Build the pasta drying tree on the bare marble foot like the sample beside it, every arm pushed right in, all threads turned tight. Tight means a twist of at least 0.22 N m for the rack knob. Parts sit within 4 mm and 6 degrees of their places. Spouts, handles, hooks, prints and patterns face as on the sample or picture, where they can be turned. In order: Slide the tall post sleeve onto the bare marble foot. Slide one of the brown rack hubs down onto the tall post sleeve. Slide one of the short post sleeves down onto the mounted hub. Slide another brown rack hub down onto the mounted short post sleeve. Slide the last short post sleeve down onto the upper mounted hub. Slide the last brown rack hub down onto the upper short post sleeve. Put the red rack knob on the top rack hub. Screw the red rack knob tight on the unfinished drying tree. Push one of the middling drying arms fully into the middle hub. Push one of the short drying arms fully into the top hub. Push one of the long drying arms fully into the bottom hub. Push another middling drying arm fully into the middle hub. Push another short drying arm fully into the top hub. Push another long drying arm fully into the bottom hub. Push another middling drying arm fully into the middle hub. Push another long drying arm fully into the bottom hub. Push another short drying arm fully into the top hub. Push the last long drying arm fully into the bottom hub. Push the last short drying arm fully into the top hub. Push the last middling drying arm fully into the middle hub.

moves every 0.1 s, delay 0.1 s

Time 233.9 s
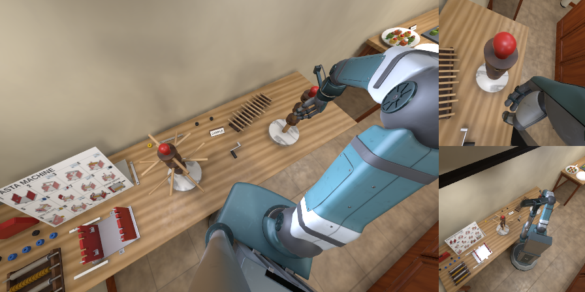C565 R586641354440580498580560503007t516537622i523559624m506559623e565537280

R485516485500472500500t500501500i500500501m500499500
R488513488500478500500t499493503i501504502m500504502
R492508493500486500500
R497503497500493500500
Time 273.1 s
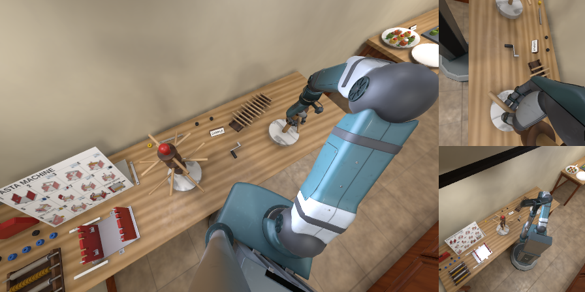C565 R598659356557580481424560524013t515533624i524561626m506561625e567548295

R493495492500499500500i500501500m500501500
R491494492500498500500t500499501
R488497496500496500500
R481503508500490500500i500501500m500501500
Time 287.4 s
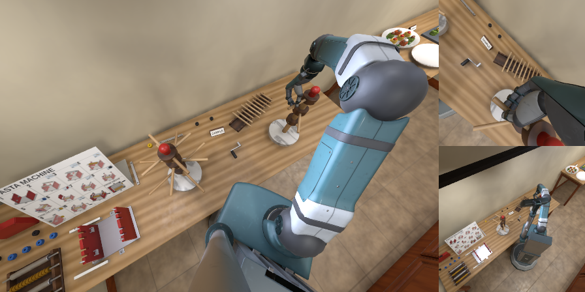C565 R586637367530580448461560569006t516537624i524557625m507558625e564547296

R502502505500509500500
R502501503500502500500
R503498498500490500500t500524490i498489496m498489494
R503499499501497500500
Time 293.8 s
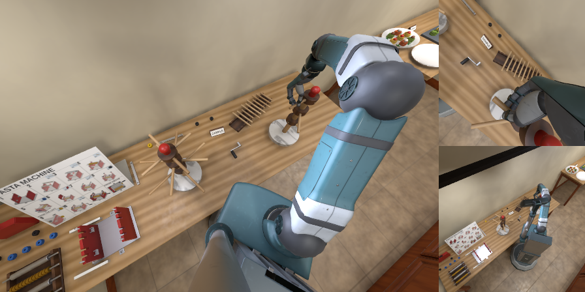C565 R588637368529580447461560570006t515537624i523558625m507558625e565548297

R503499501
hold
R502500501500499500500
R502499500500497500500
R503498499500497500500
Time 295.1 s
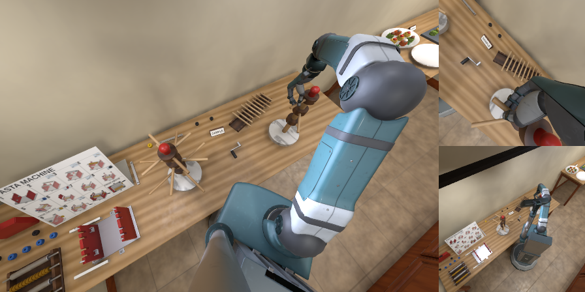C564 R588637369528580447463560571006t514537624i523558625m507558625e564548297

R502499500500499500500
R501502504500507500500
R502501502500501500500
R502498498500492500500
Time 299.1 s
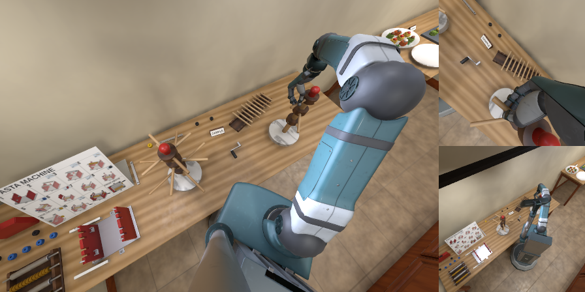C564 R588637369528580447462560571006t515537624i524558625m506558625e565549298

hold
hold
R503499499500497500500
R502498499500496500500
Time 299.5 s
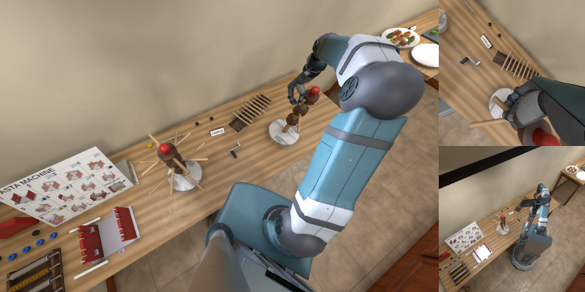C565 R588637369529580447461560570006t515537624i524558625m506558625e565549297

R501500501500502500500
R501502503500507500500
R502500501500501500500
R502498498500493500500
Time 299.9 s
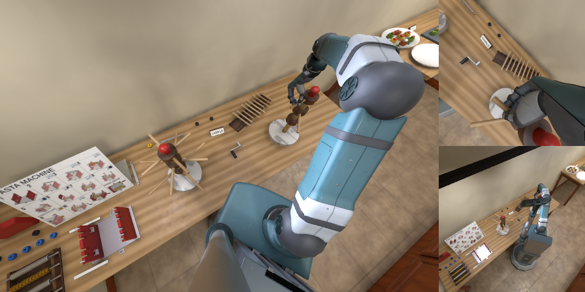C565 R588637369528580447463560571006t515537624i524558625m506558625e565549298

R502499500501498500500
R501501503501506500500
R502500501500501500500
R502498499500493500500
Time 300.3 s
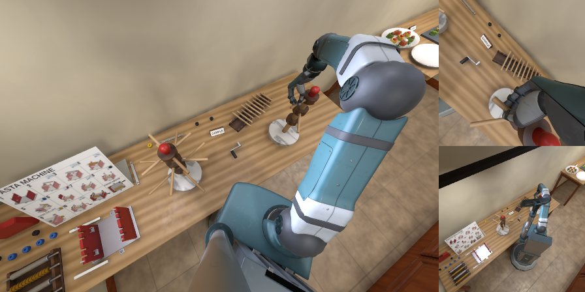C564 R588637369528580447463560571006t515537624i524558625m506558625e565549298

R502499500500499500500
R501501503500507500500
R502500501500501500500
R502498498500493500500
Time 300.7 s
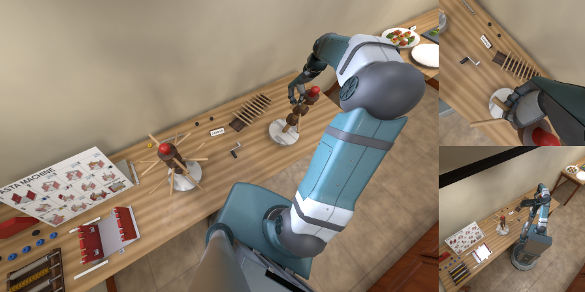C565 R588637369528580447463560571006t515537624i524558625m506558625e565549298

R502499500500499500500
R502502503500507500500
R502500501500501500500
R502498499500493500500
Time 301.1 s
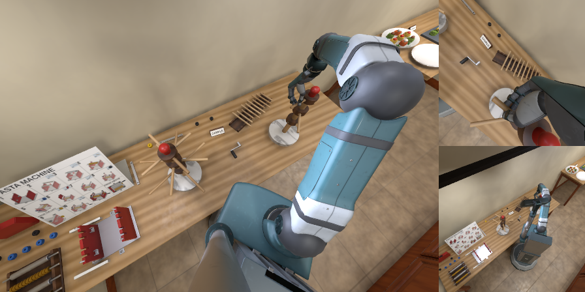C565 R589637369528580447463560571006t515537624i524558625m506558625e565549298

R502499500500498500500
R502501503500506500500
R502500501500501500500
R502498499501494500500
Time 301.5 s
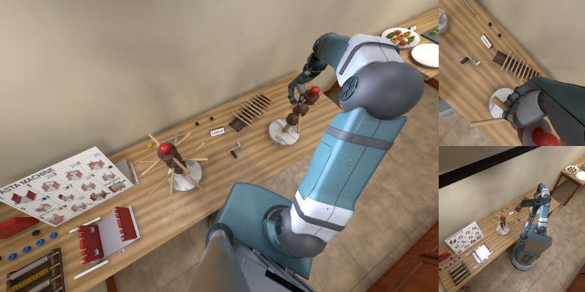C565 R589637369528580447463560570006t515537624i524558625m506558625e565549298

R502500501501499500500
R502501503500506500500
R502500501500501500500
R502499499500493500500
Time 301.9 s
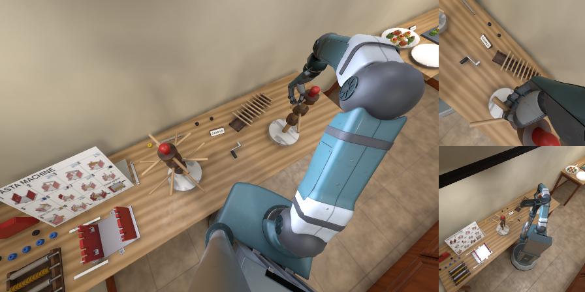C564 R589637369528580447463560571006t515537624i524558625m506558625e565549298

R502499500500499500500
R502501503500507500500
R502500501500501500500
R502498499500493500500
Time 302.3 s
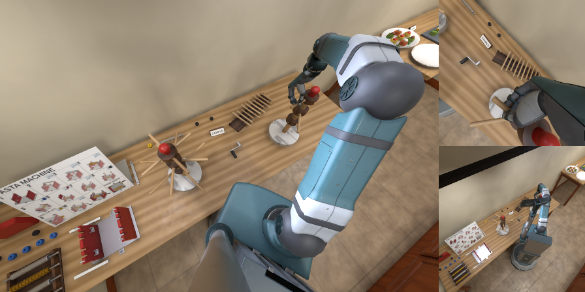C565 R589637369528580447463560571006t515537624i524558625m506558625e565549298

R502499500500499500500
R502501503500506500500
R502500501500501500500
R502498499501494500500
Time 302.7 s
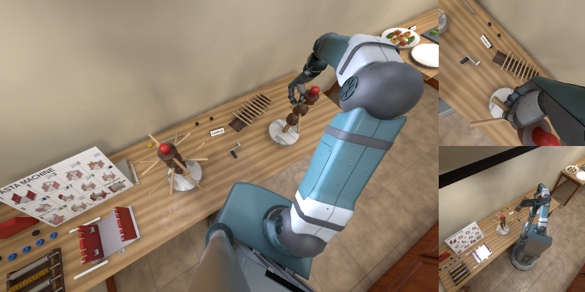C565 R589637369528580447463560570006t515537624i524558625m506558625e565549298

R502500500501499500500
R502501503500506500500
R502500501500501500500
R502498499500493500500
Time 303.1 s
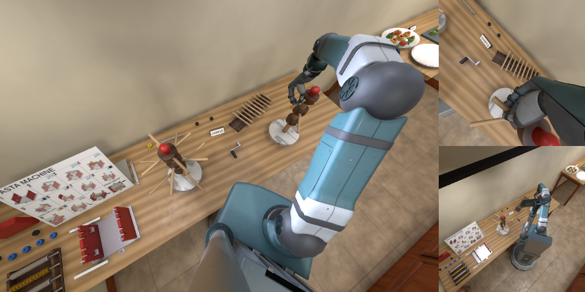C564 R589637369528580447463560571006t515537624i524558625m506558625e565549298

R502499500500498500500
R502501503500506500500
R502500501500501500500
R503499499500494500500
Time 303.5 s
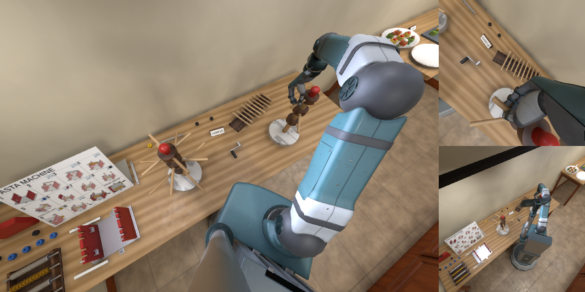C565 R589637369528580447463560570006t515537624i524558625m506558625e565549298

R502500501500499500500
R502501503501506500500
R502500501501501500500
R502498499500494500500
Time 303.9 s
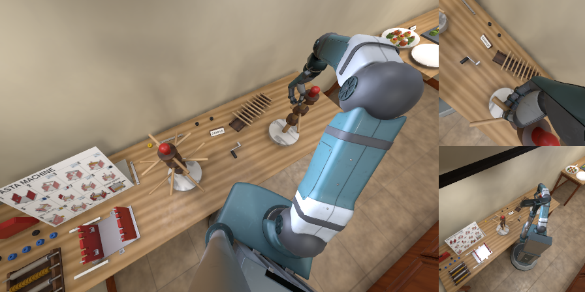C565 R589637369528580447463560571006t515537624i524558625m506558625e565549298

R502499501500499500500
R502501503500506500500
R502500501500501500500
R503499499500493500500
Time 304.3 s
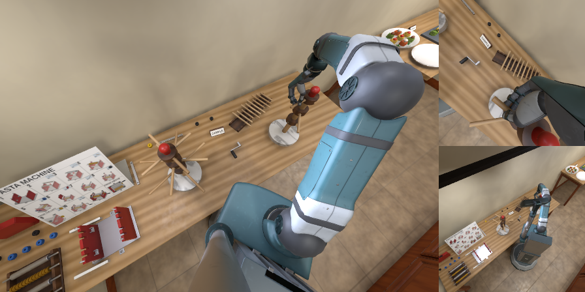C564 R589637369528580447463560571006t515537624i524558625m506558625e565549298

R502499500500498500500
R502501503500506500500
R502501502500504500500
R502500501501498500500
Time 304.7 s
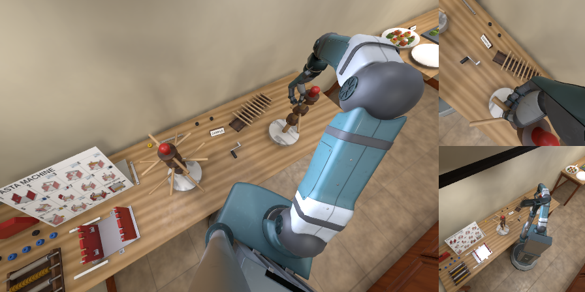C565 R589637369528580447462560570006t515537624i524558625m506558625e565549298

R502499500
hold
Rt500522491i497487496m500487494
hold
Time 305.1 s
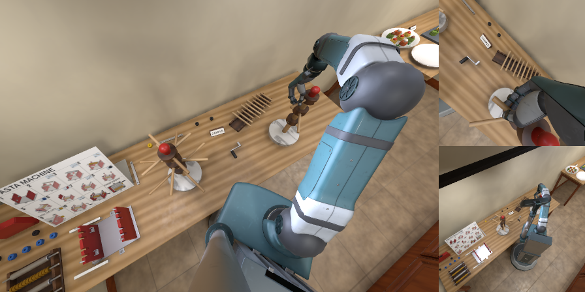C565 R589637369529580448461560570006t515537624i524558625m506558625e565549297

R502499501500499500500
R502499500500497500500
R502499499500497500500
R502500501500502500500
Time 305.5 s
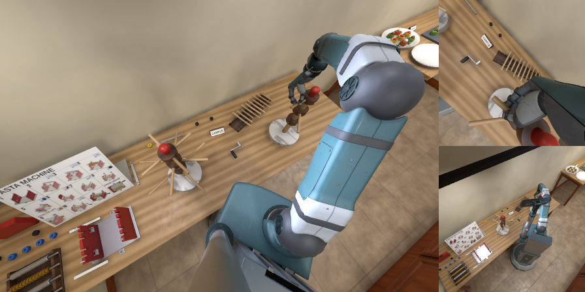C565 R589637369530580448460560569006t515537624i523558626m507558625e565549297

R501501503500506500500
R501500501500500500500
R502498498500494500500
R502499500500499500500
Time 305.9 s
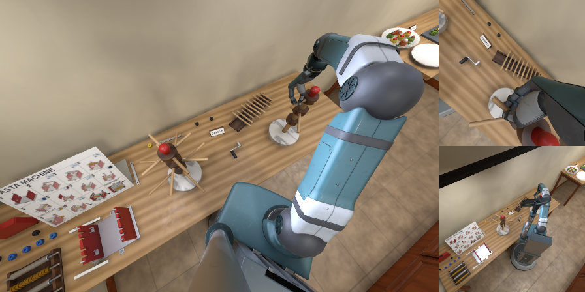C565 R589637369530580448461560570006t515537624i523557626m507558625e565549297

R501501503500506500500
R501500501500501500500
R502499499500493500500
R502500500500498500500
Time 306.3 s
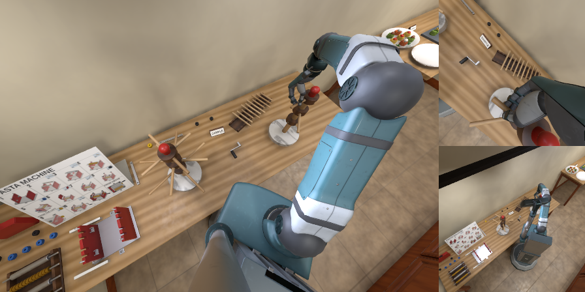C565 R589637369530580448461560570006t515537624i523557626m507558625e565549297

R501501503501506500500
R502500501500501500500
R502498499500494500500
R502499500500499500500
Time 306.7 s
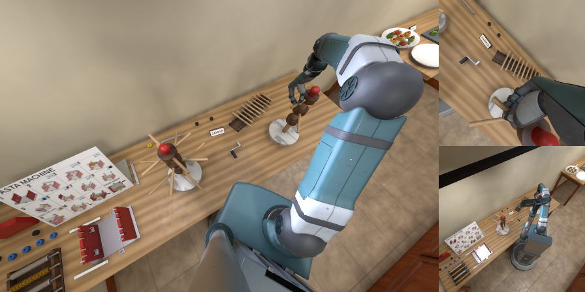C565 R589637369530580448461560569006t515537624i523557626m507558625e565549298

R501501503500506500500
R501500501500501500500
R502499499500494500500
R502499499500496500500
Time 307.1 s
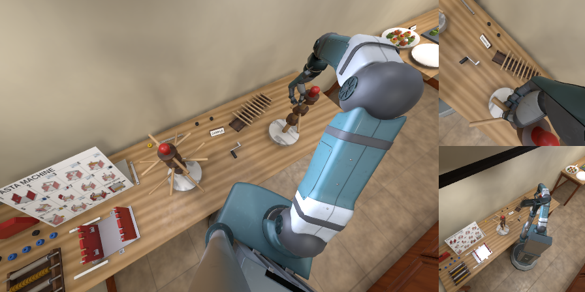C565 R589637369529580447461560570006t515537624i523557626m507558625e565549298

R501499501501501500500
R501500502500502500500
R501500501500501500500
hold
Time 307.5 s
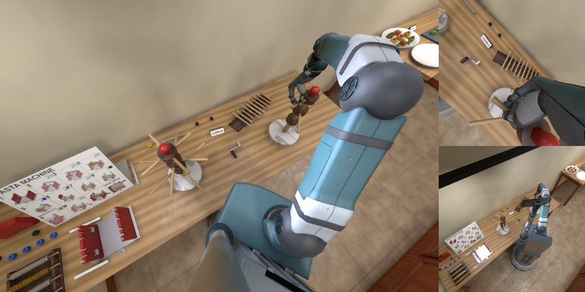C565 R589637369529580447461560570006t515536624i523557626m507558625e565549298

hold
R502499500500498500500
R502499500500497500500
R501501502500502500500
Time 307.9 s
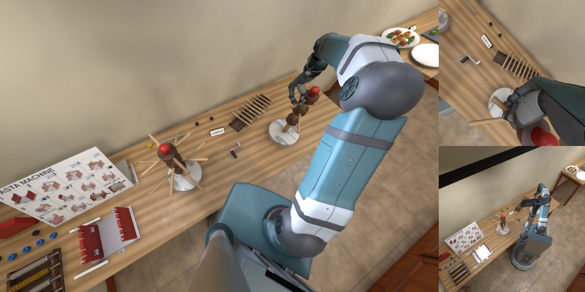C565 R589637369530580448460560569006t515537624i523557626m507558625e565549297

R501502503500506500500
R501500501500500500500
R502498499500493500500
R501499501500498500500
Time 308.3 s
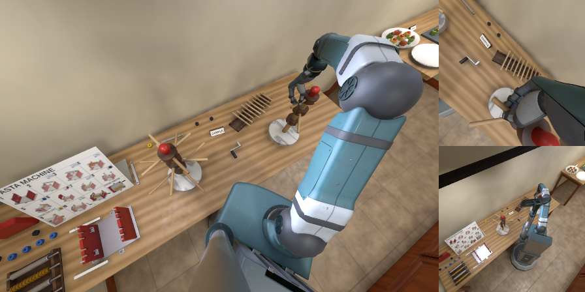C565 R589637369530580448461560570006t515536624i523557626m507558625e565549298

R501501503500506500500
R502500501500501500500
R502499499501494500500
R501500501501499500500
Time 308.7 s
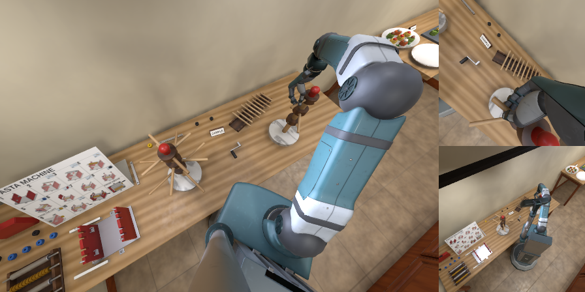C565 R589637369530580448461560569006t515536624i523557626m507558625e565549298

R501501503500506500500
R502500501500501500500
R502498499500493500500
R501499500500498500500
